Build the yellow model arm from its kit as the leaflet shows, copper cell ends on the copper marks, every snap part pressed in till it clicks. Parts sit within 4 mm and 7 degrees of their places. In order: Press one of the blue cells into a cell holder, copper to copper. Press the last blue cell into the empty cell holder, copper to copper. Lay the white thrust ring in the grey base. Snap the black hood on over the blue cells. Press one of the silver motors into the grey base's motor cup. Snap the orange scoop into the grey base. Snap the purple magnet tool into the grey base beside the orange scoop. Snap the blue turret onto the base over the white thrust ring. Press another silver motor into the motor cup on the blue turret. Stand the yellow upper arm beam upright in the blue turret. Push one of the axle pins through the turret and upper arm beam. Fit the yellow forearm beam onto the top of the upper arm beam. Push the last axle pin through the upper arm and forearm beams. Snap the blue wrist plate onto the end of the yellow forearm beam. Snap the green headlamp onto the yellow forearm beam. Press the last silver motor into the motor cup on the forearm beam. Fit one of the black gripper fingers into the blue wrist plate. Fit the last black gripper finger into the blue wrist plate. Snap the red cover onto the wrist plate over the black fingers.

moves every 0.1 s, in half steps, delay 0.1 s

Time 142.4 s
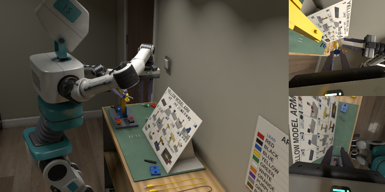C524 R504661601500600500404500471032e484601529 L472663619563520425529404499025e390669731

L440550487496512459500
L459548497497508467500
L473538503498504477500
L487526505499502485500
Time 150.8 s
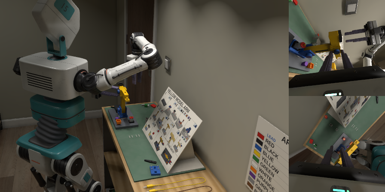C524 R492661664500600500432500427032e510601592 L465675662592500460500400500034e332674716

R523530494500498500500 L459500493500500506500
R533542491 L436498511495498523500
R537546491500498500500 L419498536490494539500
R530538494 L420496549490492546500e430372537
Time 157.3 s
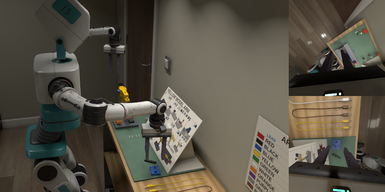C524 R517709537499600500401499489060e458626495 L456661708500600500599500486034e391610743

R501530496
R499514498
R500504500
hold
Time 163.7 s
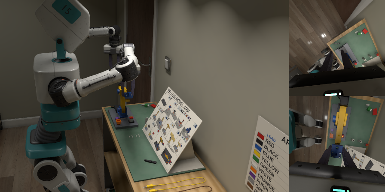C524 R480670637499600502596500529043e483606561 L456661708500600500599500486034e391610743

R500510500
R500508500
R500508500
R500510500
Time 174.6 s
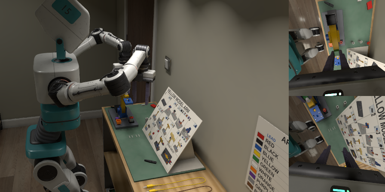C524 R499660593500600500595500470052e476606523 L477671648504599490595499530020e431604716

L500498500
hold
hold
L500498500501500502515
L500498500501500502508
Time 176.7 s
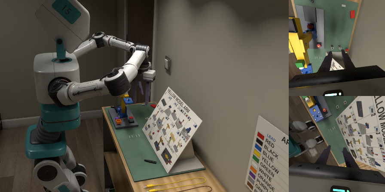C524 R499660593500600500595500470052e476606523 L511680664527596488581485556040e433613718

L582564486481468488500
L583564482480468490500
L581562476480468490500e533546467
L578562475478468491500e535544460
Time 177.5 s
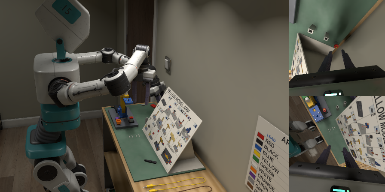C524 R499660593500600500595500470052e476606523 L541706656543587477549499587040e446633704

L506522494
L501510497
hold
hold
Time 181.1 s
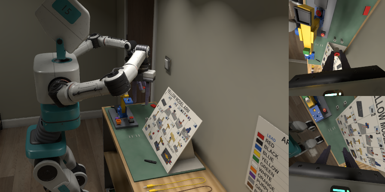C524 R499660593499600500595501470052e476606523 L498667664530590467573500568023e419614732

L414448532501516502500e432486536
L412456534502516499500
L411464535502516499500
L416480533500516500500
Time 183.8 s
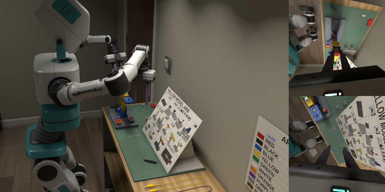C524 R499660593500600500595500470052e476606523 L468666677525589462585499553023e392621746

hold
L499502498
L499498498e503490497
L501496497
hold
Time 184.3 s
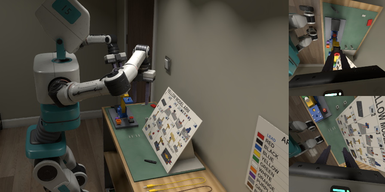C524 R499660593500600500595500470052e476607523 L468665677525589462585499553023e392620745

L500498500
hold
hold
L500498500500500500514
L500498500500500500509
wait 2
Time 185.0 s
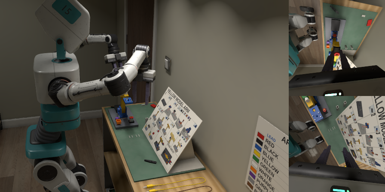C524 R499660593500600500595500470052e476606523 L468665677525590463585499553024e392619745

hold
hold
R499494492 L500492500
R499482473 L501472497
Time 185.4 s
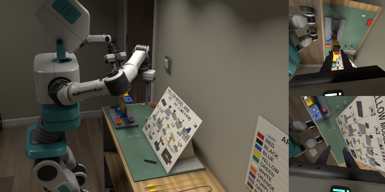C524 R499660593500600500595500470052e476606523 L468665677525589463585499553032e392619745

R500466451 L496456508501496504500
R499450430 L483452536504484511500
R499444422 L472474560507474519496
R497448429e464488457 L470520572509470520500
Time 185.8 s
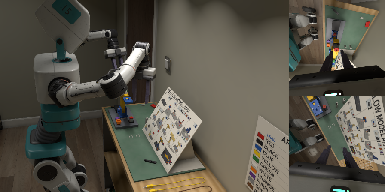C524 R499651581500600500595500470052e470606514 L466656682523591466580502560032e391616745

R499460443500500500500e465480467 L471562569509470520500
R500472462e474482479 L474582560509470520500
R499486479e486488490 L479590550510470518500
R501494491 L483596542512470517500
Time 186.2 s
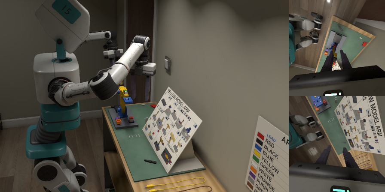C524 R498643570500600501596500470052e464603508 L460670696515596477563509577028e385621747

L485598535512470517500
L488598532513470514500e505516502
L488598527513470513500e511514501
L490598520513470513500e523514498
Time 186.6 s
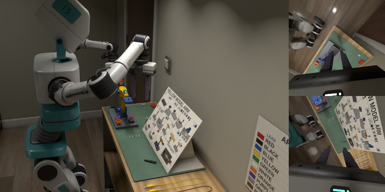C524 R498643570500600501595500470052e464603508 L457691704508599489542507590028e386625747

L491592518513470513500e530512496
L494578513511474509500e528514497
L496560508510482505500
L499542503
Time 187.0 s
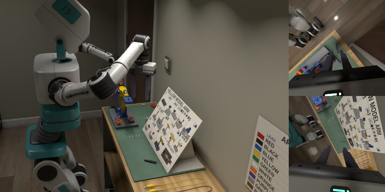C524 R498643570500600500595500470052e464603508 L455710707500600498522501597028e393628746

L500526500
hold
hold
hold
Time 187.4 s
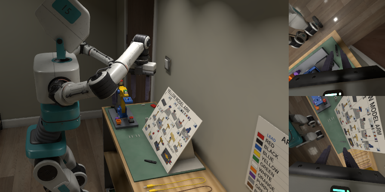C524 R498643570500600500595500470052e464603508 L455715707500600500521500598028e394629746

hold
hold
L502508499500498500500
L502520499
L502530499
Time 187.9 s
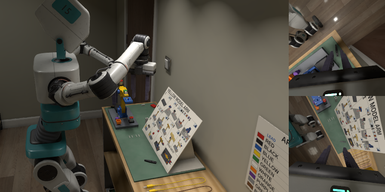C524 R498643570500600500595500470052e464603508 L455717707500600500520500598028e394630746

L500534500
L499530498
L499518498500500500472
L500508500
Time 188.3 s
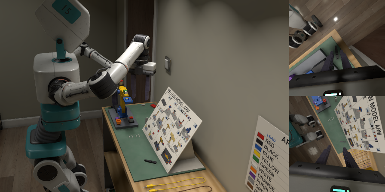C524 R498643570500600500595500470052e464603508 L455723707500600500520500598028e396632746

hold
hold
L500496500
L499476498497496499500
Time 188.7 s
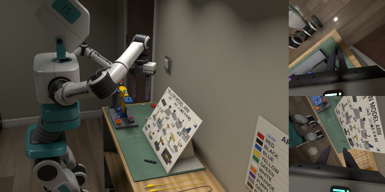C524 R498643570500600500595500470052e464603508 L455723707500600500520500598011e396632746

L498450494495488498500
L491428480491472493500
L484414465486456490500e451476506
L480410454482450491500
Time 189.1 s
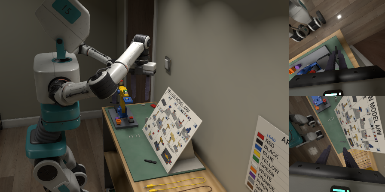C524 R498643570500600500595500470052e464603508 L454708703506600494499506600012e387629747

L480412443479450495500
L484418436480452496500
L487420432480452498500
L492424427482452502500
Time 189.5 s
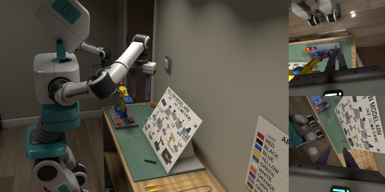C524 R498643570500600500595500470052e464603508 L450690689515598484463521591012e382625748

L497428423484452503500
L502432421485452505500e545452484
L508436419486454507500
L516440416488454508500
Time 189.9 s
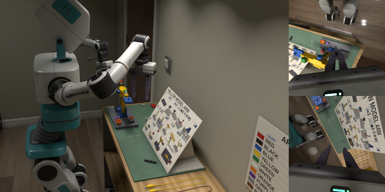C524 R498643570500600500595500470052e464603508 L450676675518596480436527572012e388618746

L523444414491452510500
L532452415494452513500
L539460417494454515500e583432429
L550468419496452514500
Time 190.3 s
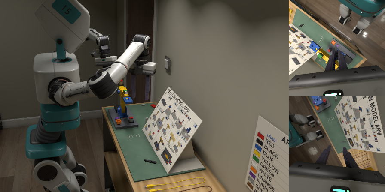C524 R498643570500600500595500470052e464603508 L456663653515597482410521539012e410600732

L558476423501452515500
L566486428505452515500
L573496435507452514500
L576508444509454514500
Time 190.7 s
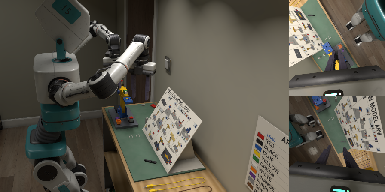C524 R498643570500600500595500470052e464603508 L468660639509599489401510508012e424592715

L580520455511454513500e559498395
L571530471512460511500
L556536485511468507500
L530534496505480502500
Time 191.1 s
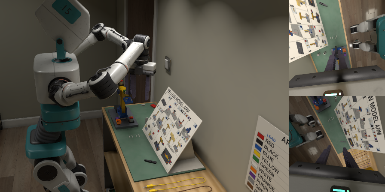C524 R498643570500600500595500470052e464603508 L485666629500600501403500474012e439593688

L511528502
L501516504
L499504503500500500500
L500500500
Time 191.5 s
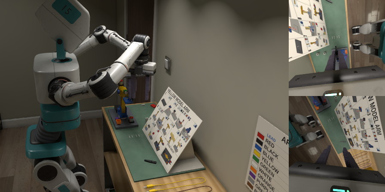C524 R498643570500600500595500470052e464603508 L486669630500600501404500471012e440595688

hold
hold
hold
L500502500503502501500
L499506498504502501500
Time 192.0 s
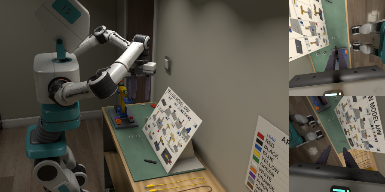C524 R498643570500600500595500470052e464603508 L486669630499600502404500471012e440595687

L499510498504502501500
L500510500503502501500
L498508501
L498508501
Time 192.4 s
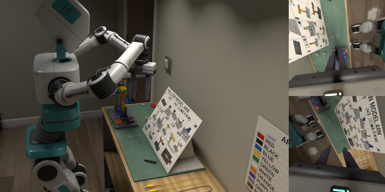C524 R498643570500600500595500470052e464603508 L486671629499600504404500472012e441596686

L500510500
L500512500
L500512500
L500510500
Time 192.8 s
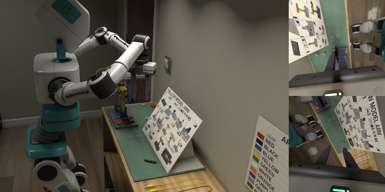C524 R498643570500600500595500470052e464603508 L486674629499600504404500472012e442597686

L500510500
L500508500
hold
hold
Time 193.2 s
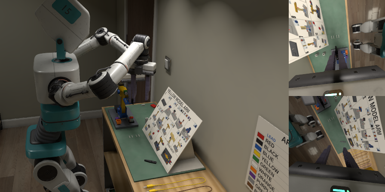C524 R498643570500600500595500470052e464603508 L486675629499600504404500472012e442597686

L500502500500500500515
L500502500500500500505
hold
L501500502
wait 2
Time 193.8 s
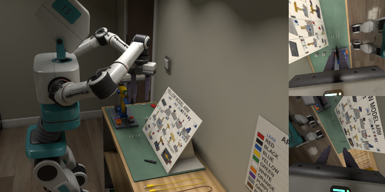C524 R498643570500600500595500470052e464603508 L486675630499600504404500472017e442598686

R501504497500502500476 L499494498
R505522496500514500500 L499472498
R510544492500528500500 L499450504500498500500e485476499
R514564487500542500500 L493434530500488500500e472464518
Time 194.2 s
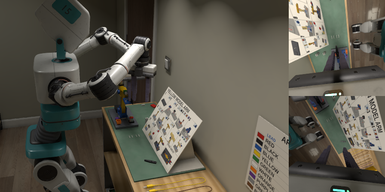C524 R499648569500600500592500460050e464605507 L486670630499600504404500472017e441595686

R518578483500550500500 L484430556499478498500
R520586485500554500500 L476440578497474499500
R522586484500556500500 L474454589498474501500
R521586482499556498500 L471462595500474500500
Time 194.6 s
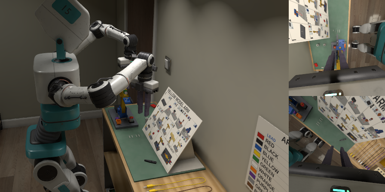C524 R504666565499600500568500427028e464612503 L482656646500600502411501455017e431588700

R519586483499556498500e495524487 L471464595500474500500e443484566
R518584483500556500500e497522491 L470468597500474500500e441488563
R518584485500554500500e499524492 L471470599500474500500e441496561
R520586485501554497500e502526493 L473472598498472501500e441500556
